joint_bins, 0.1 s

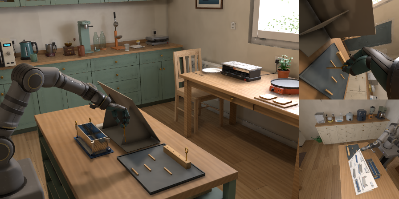R joints -3 26 22 97 -73 46 66, 577 83 170, 10 -41 -91, 99 -6 14, 0, tips 13 30 105, 17 43 106, 4 43 106. Torso joints 578. Base. Camera 66 -1125 716, 45 84 -31, 87 -48 -4

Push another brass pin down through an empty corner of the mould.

120 131 131 122 131 138 129 0 128 128 128 128 128 128 128 128 128 128 128 128 128
